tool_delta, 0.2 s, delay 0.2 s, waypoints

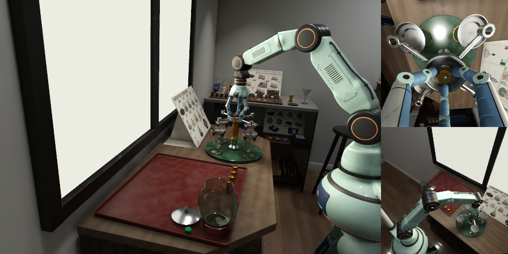R 250 355 1345, 0 100 1, -65 -1 76, 36, tips 0 -26 146, 22 13 147, -23 13 147. Base. Camera 562, 1 31 95, 100 -4 0

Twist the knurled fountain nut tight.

R500500500500500402491t500505500i495497500m504498500 B500499500
